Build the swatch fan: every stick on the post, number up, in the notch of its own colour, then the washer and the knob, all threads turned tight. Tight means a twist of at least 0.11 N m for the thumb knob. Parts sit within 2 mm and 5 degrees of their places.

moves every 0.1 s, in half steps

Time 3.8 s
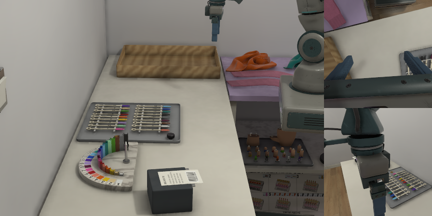C522 R554634779500600500483500401110e613532731

hold
B496500500
B485500500
B471500500
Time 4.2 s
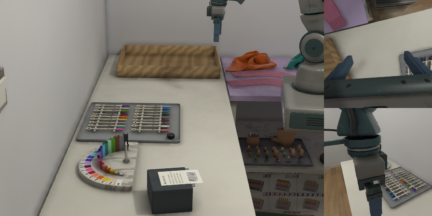C522 R557634778500600500483500401110e616532731

B458500500
B448500500
B441500500
B439500499
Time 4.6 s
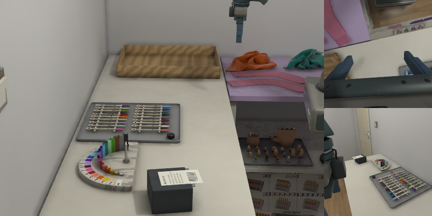C522 R580634774500600500483500401110e637532727

B442500499
B448500500
B458500500
B470500500
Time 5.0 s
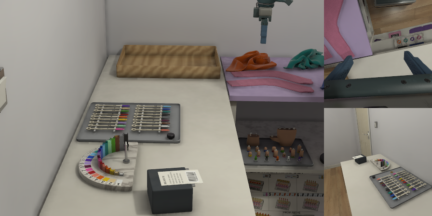C522 R600634771500600500483500401110e659532723

B485500500
B498500504
B508500514
B514500528
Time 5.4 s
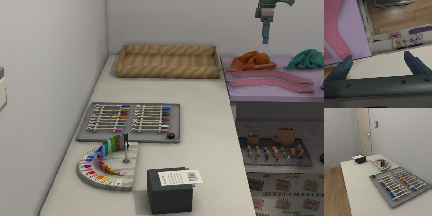C522 R600634769500600500486500401110e662532722

B520501542
R499500497 B526501553
B531502562
B535502569
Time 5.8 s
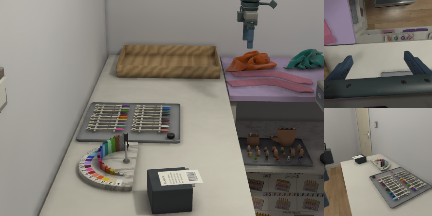C522 R579634752500600500502500400110e649532717

R499500497 B537503574
B538503575
B538503574
B536502570
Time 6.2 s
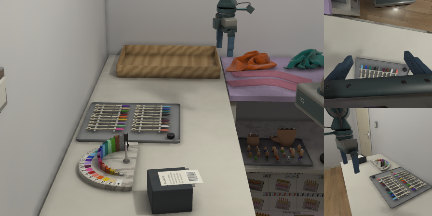C522 R555634723500600500525500403110e631532706

B533502565
B529502558
B524502547
R501500503 B518501534
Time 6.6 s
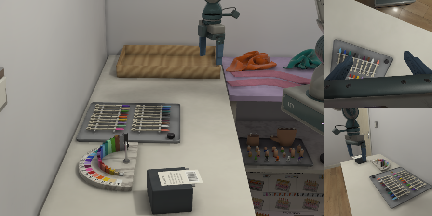C522 R542634700500600500540500409110e619532694

B511501520
hold
R501498503 B503501493
B508500478
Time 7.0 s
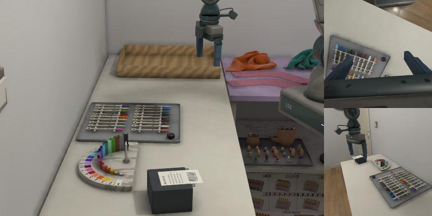C522 R540634698500600500541500409110e616532692

R497500501 B514500462
B519500448
R499500502 B523499437
R499500502 B526499428
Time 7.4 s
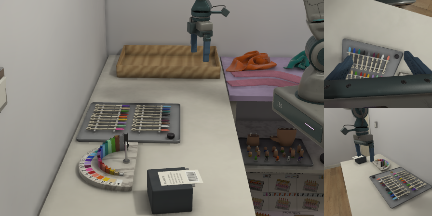C522 R533634713500600500527500404110e608532695

R499502502 B528498424
B528498423
B527498426
B524499434
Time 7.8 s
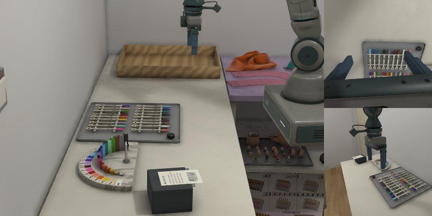C522 R528634736500600500506500400110e597532702

B520499445
B516499457
B510500472
hold
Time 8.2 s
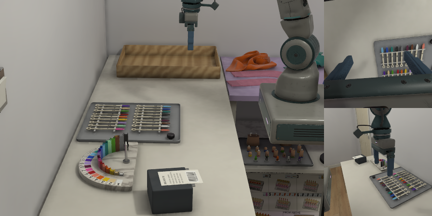C522 R527634749500600500494500400110e592532707

R502498496
hold
R498500499
hold
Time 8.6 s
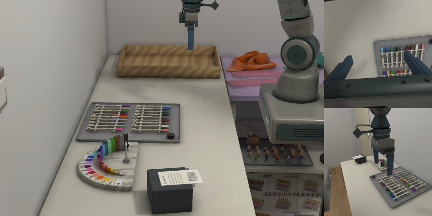C522 R527634748500600500495500400110e592532707

hold
R500500500
hold
hold
R497504497500492500460
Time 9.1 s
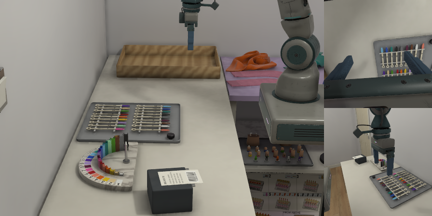C522 R527634748500600500495500400110e592532707

R492510488500480500460
R478524474500454500460
R467538459500426500460
R458548448500408500460
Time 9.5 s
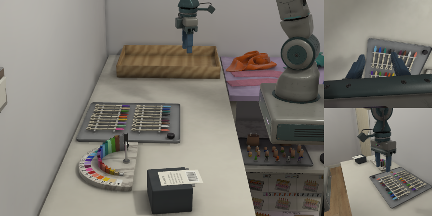C522 R523639742500600500528500404040e588533708

R455552445500400500477
R452554442500396500500
R452554442500396500500
R452552442499396502500
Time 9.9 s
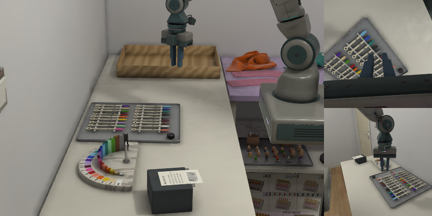C522 R513651730501600500587499451017e578537711

R455552441499396502500
R454554442500396500500
R452554442500396500500
R454554442499396502500
